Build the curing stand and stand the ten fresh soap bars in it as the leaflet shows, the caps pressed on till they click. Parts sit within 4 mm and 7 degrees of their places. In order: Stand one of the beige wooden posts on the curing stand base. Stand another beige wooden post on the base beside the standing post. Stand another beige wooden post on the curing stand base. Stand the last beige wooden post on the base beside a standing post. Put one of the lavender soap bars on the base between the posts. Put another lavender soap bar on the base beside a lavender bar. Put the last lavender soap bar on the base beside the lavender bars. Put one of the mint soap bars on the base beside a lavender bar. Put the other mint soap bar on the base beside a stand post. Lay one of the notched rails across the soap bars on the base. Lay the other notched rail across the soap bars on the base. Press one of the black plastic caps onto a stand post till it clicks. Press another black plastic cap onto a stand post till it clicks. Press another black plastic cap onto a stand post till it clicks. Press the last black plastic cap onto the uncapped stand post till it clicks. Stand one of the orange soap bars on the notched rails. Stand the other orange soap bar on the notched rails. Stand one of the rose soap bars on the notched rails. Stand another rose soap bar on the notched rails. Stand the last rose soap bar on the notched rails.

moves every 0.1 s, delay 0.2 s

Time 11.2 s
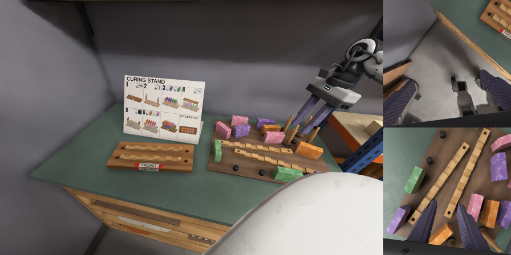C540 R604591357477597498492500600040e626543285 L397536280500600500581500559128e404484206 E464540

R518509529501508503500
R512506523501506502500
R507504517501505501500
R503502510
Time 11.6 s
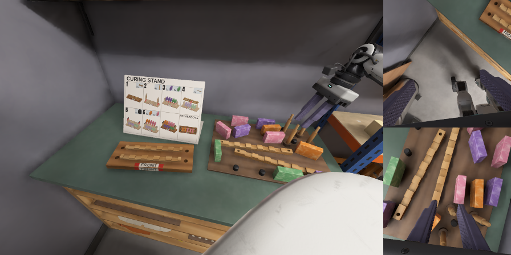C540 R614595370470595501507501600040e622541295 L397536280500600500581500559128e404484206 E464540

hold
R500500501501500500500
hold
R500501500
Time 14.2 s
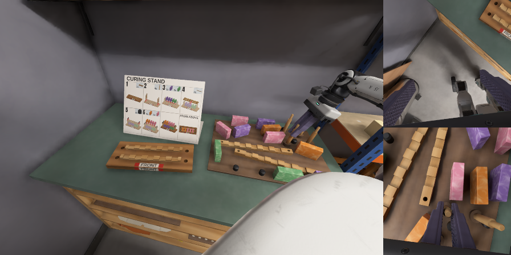C540 R615613374469595503510500600015e621541298 L397536280500600500581500559128e404484206 E464540

R479457499499502500500
R466465497499502500500
R455475498500503500500
R450484498500503501500
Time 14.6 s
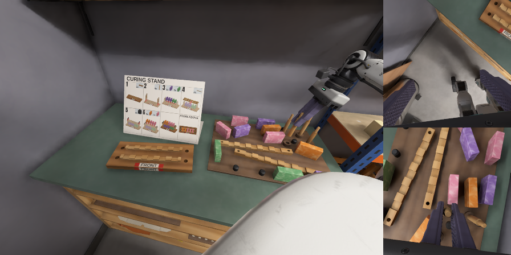C540 R610597374469595504512500599015e621541297 L397536280500600500581500559128e404484206 E464540

R447491498499503501500
R445497498499504501500
R445500498500504501500
R446502498500504501500
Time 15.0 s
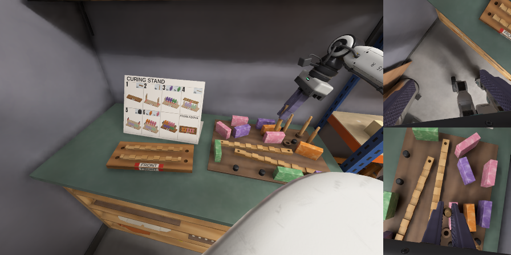C540 R589589373470595505516500599015e622541297 L397536280500600500581500559128e404484206 E464540

R446503497500503501500
R446504498500503501500
R447504498500504501500
R447503498500504501500
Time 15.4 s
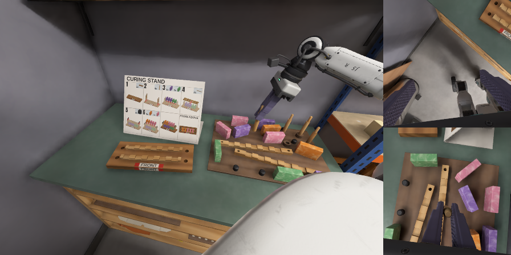C540 R565590371471595507522500598015e619540301 L397536280500600500581500559128e404484206 E464540

R446503498500504501500
R446503498500504500500
R447503498500504500500
R447503498500503501500e474495525 Le500500501
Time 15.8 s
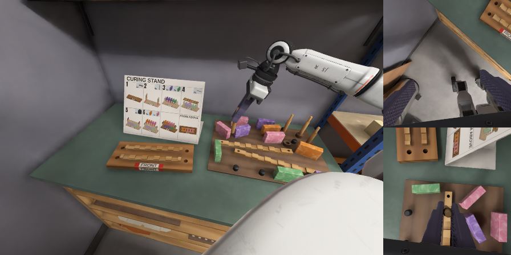C540 R541591370470595508528500596015e612539311 L397536280500600500581500559128e404484206 E464540

R447503498501503501500
R447502498501504500500
R447504497500504500500
R447504498500504501500
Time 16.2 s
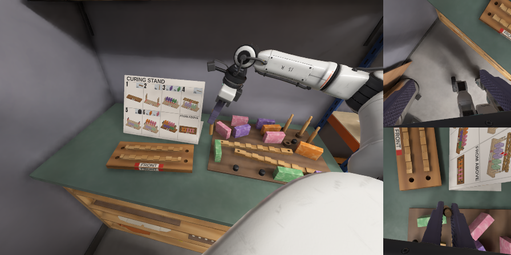C540 R517593369471595510533500594015e600537322 L397536280500600500581500559128e404484206 E464540

R446504498500504501500
R446503498501504501500e457494517
R447503498501504500500
R447502498501503500500
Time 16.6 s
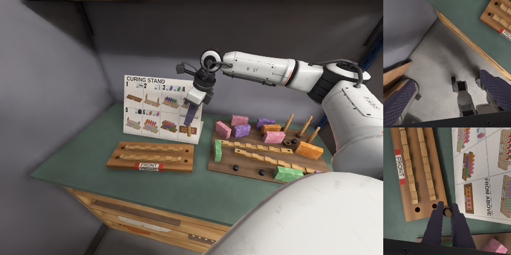C540 R493594368472595512539500592015e582537332 L397536280500600500581500559128e404484206 E464540

R447503498500503501500
R447503498500504501500
R447503498501504501500
R446503498501504501500
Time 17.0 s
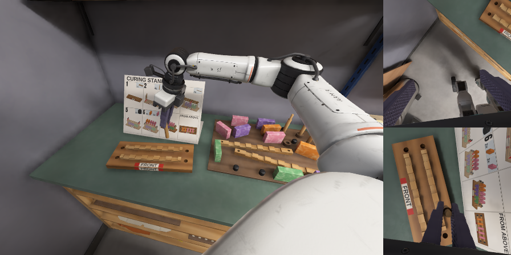C540 R469596367473595513544500590015e560535338 L397536280500600500581500559128e404484206 E464540

R446503498501504500500
R447503498501504500500
R448504499501504501500
R448504499501503501500
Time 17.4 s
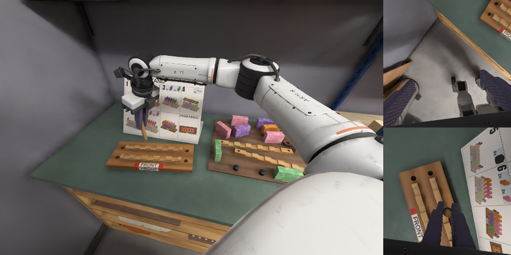C540 R445597366474595515550500587015e536535336 L397536280500600500581500559128e404484206 E464540

R455508499501503501500
R468515500
R482518501501501501500
R494517502
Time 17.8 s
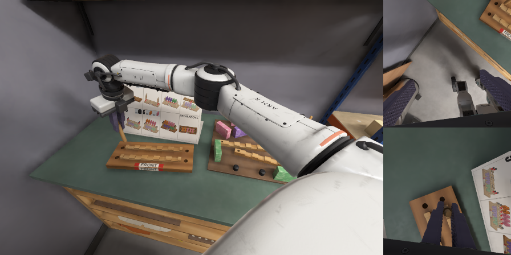C540 R424600364475595516554500584015e511537325 L397536280500600500581500559128e404484206 E464540

R499512502
R501505501
hold
hold
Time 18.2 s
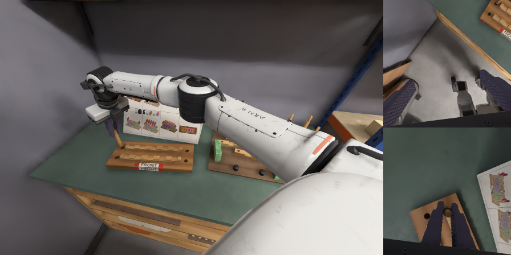C540 R419607364474595517555500583015e504541321 L397536280500600500581500559128e404484206 E464540

hold
R501504500
R501508500500500499500
R501509500
R500509499
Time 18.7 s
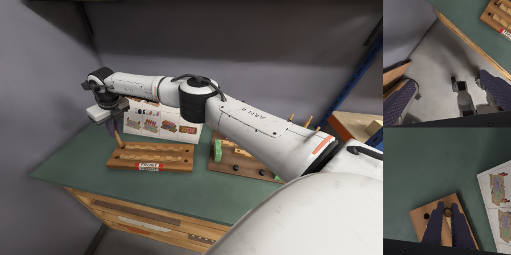C540 R419608364474595517555500583015e505541321 L397536280500600500581500559128e404484206 E464540

R501510500
R501510500
R500510500
R500508500
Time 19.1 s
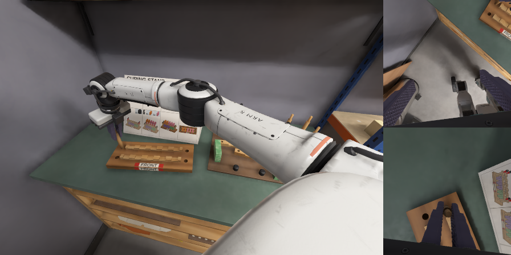C540 R419612364475595517555500583015e504543321 L397536280500600500581500559128e404484206 E464540

R500505500
hold
hold
hold
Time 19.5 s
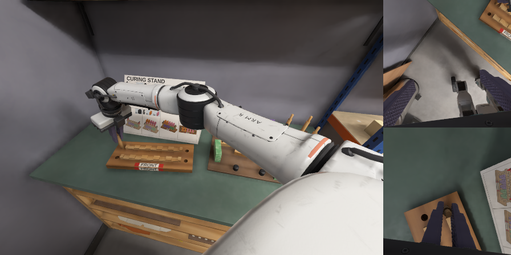C540 R419615364475595517555500583015e504545320 L397536280500600500581500559128e404484206 E464540

R500501500500500500515
hold
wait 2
R500493500
R500481500
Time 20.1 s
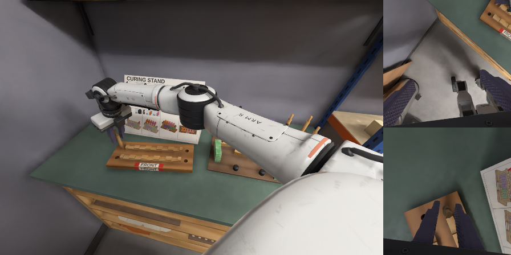C540 R419615364475595517555500583030e504545320 L397536280500600500581500559128e404484206 E464540

R502467500
R505456501
R513453502499500500510
R525456503
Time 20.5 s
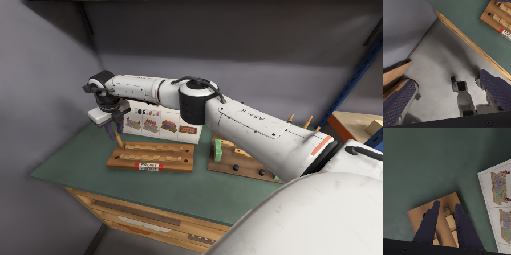C540 R420607364475595517555499583030e505541322 L397536280500600500581500559128e404484206 E464540

R537464505
R545473506499501499500
R550482507
R552490507499500499500 L500500500
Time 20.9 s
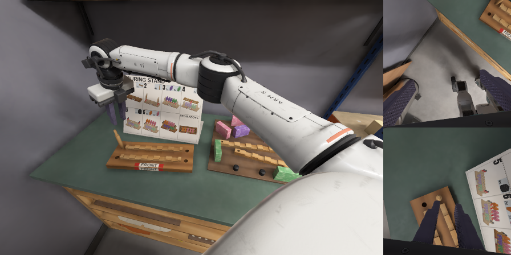C540 R430588366474595517555500583030e518531329 L397536280500600500581500559128e404484206 E464540

R554496507
R554499508499500499500e549498508
R554502508498500498500
R554504507
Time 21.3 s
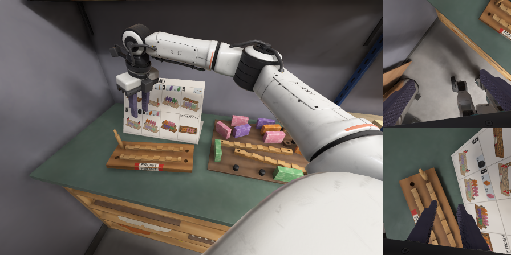C540 R452582369475595517556500583040e541529336 L397536280500600500581500559128e404484206 E464540

R554505507
R554505508499501499500
R553506508
R553506507499500498500
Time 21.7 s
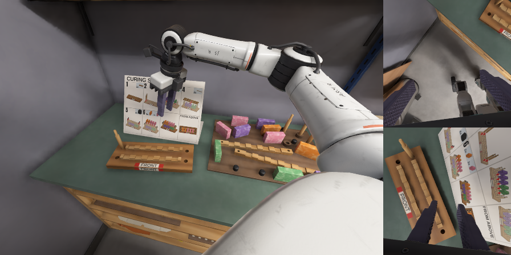C540 R476584373476596516556500583040e563530337 L397536280500600500581500559128e404484206 E464540

R554505507
R553505508
R553505508499501499500
R553504507
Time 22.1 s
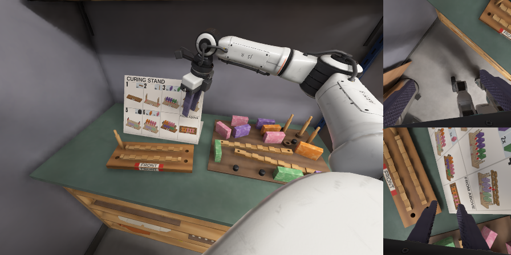C540 R500586376478596516556500583040e582533332 L397536280500600500581500559128e404484206 E464540

R553504507499500499500
R553505507499500499500
R554506508
R554505508499501499500
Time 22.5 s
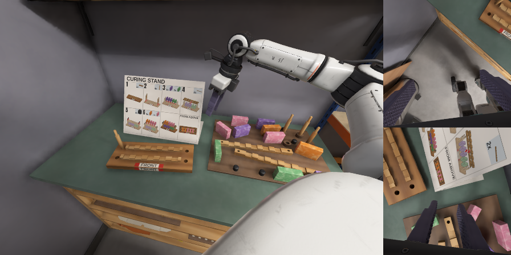C540 R524588380478596515557500582040e597536324 L397536280500600500581500559128e404484206 E464540

R553504508
R553505508500500498500
R553505507500500498500
R553505507
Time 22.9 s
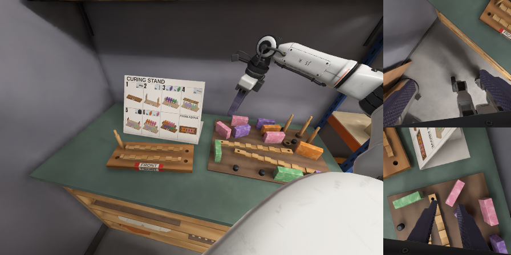C540 R548590383479597514557501582040e607538316 L397536280500600500581500559128e404484206 E464540

R554505508499501499500
R554504508
R553504508
R553505508500500499500
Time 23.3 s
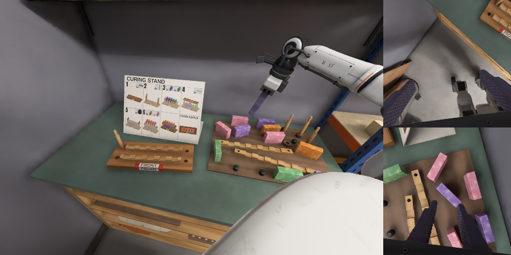C540 R572592387480597513557500582040e613539309 L397536280500600500581500559128e404484206 E464540

R553505508500500498500
R553505507
R550505507
R545504507500501499500
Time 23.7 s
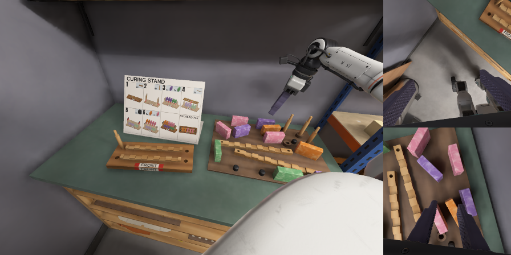C540 R595594390481597513557501582040e614539308 L397536280500600500581500559128e404484206 E464540

R536503506
R526502504500500498500
R516501503
hold
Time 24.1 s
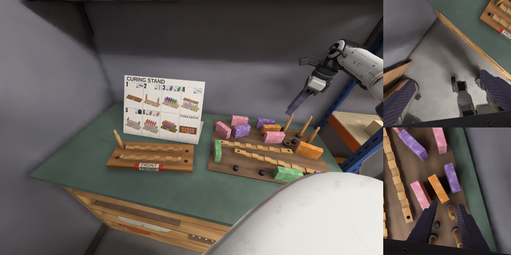C540 R615596393481597512558501581040e611539312 L397536280500600500581500559128e404484206 E464540

R501500501
hold
hold
R501506500
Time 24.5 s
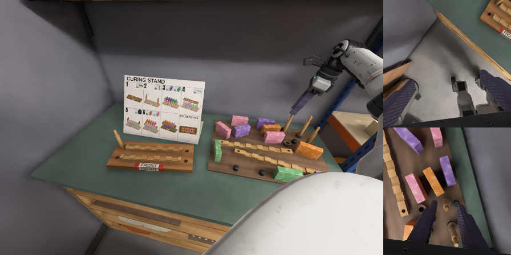C540 R619596394483598512558500582040e609539314 L397536280500600500581500559128e404484206 E464540

R501513500
R501522500
R500528500
R501530500
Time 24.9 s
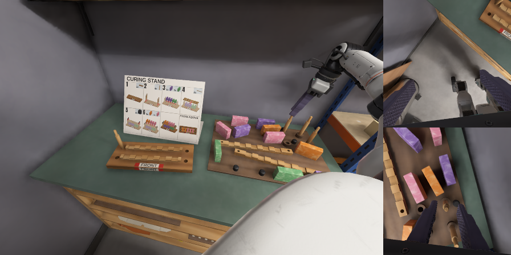C540 R620599394483598512558500582040e609539314 L397536280500600500581500559128e404484206 E464540

R500528500
R500521500
R500512500
R500505500
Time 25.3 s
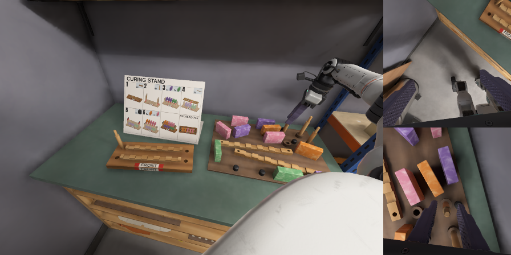C540 R620612394483598512558500582040e609541314 L397536280500600500581500559128e404484206 E464540

hold
hold
R500500500500500500460
hold
hold
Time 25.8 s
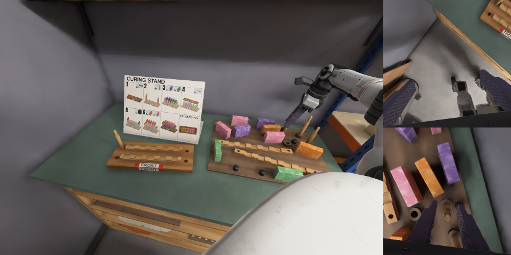C540 R620615394483598512558500582040e609542314 L397536280500600500581500559128e404484206 E464540

hold
hold
hold
R500498500
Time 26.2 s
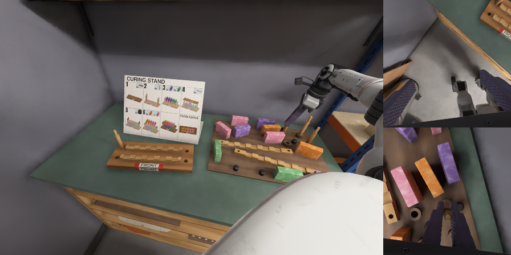C540 R620615394483598512558500582015e609542314 L397536280500600500581500559128e404484206 E464540

R500487500
R499475500
R494464499
R487457497
R474460494
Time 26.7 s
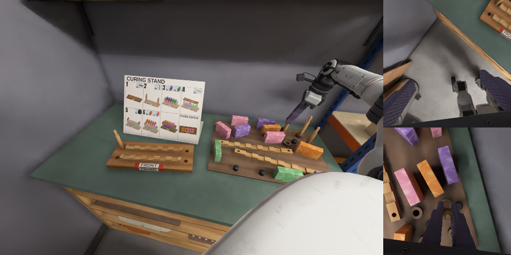C540 R620610394483598513558500581015e610541313 L397536280500600500581500559128e404484206 E464540

R462469491
R454479490
R450487489
R448494489499499501500
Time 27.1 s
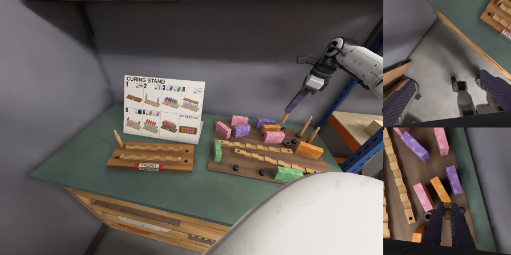C540 R609593391484598513558499581015e614539309 L397536280500600500581500559128e404484206 E464540

R448499489
R447502489
R446503489
R447504489
